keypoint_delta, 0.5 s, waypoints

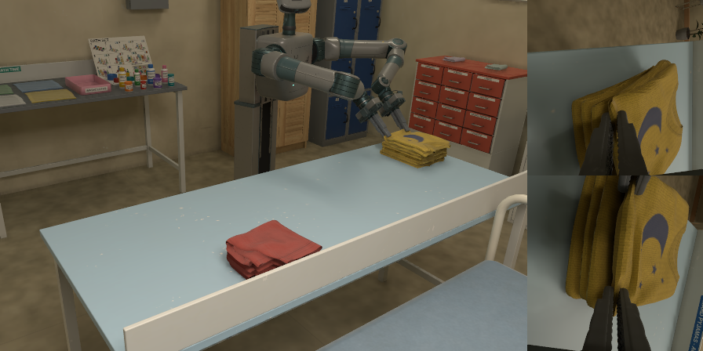R 573 693 2133, 53 66 -52, 43 -75 -51, 7. L 681 694 2225, 40 66 -63, 43 -74 -51, 7. Base. Camera 779, 1 39 92, 100 -3 0

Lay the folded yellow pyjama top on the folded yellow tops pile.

R497502502502496498498502503 L497502502497503502501497497 B500500500
